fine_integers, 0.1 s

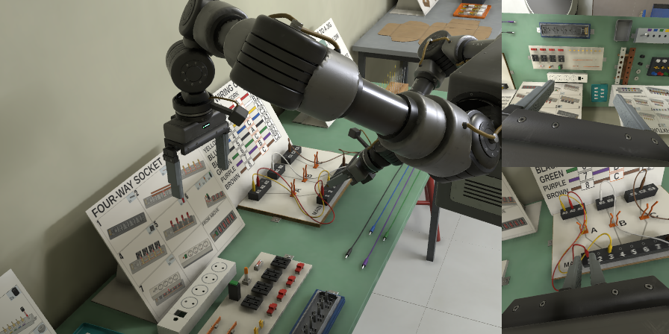R 544 -135 89, 75 16 -65, 20 -98 -1, 15. L 450 470 429, 0 0 -100, 0 100 0, 110. Base. Camera -252 1170 998, 56 -67 -49, -78 -62 -5
54399,-13479,8854,-27549,-2681,-12742,1485,44984,47045,42923,4,-31412,3,11000,0,0,0

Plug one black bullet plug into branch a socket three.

53062,-13246,10969,-27728,-2021,-12244,1485,44998,47034,42906,4,-31414,-4,11000,2,-1,-2
